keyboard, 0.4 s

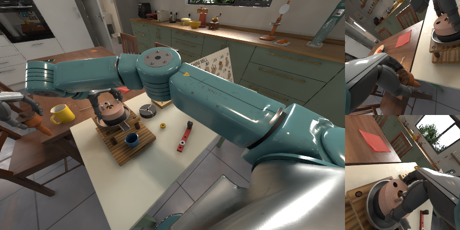R -263 325 372, 9 99 7, 38 -10 92, 93, tips 16 -16 121, 21 92 125, 4 92 127. L -502 300 277, 0 100 0, 2 0 -100, 46, tips 15 -14 125, 21 -74 125, 4 -76 125. Base. Camera 493, 0 71 70, 100 0 0

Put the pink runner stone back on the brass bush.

R> f6 s1 x15 thumb 0 1 0 index 0 1 1 middle 0 1 0 L> x15
